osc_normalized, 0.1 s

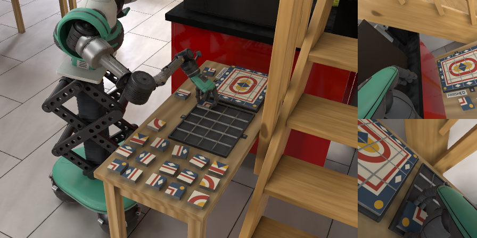R 516 -66 26, 0 -3 -100, 94 -34 1, 53, tips 15 12 125, 24 80 126, 7 80 126, -10 43 56, -22 42 51. L 478 275 382, 0 0 -100, -100 0 0, 96, tips 15 12 123, 21 -106 124, 4 -106 125, -13 -107 122, -28 -104 102. Camera 625 -1619 1081, -12 79 -60, 99 15 1

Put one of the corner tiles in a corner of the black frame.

[0.002, 0.001, 0.007, 0.000, 0.000, 0.000, -0.14, -0.001, -0.009, 0.001, 0.001, 0.010, 0.001, 0.000, 0.010, 0.002, 0.000, 0.000, 0.000, 0.000, 0.000, 0.000, 0.000, 0.000, 0.000, 0.000, 0.000, 0.000, -1.00, 0.000, 0.000, 0.000, 0.000, 0.000, 0.000, 0.000, 0.000, 0.000, 0.000, 0.000, 0.000, 0.000, 0.000, 0.000]
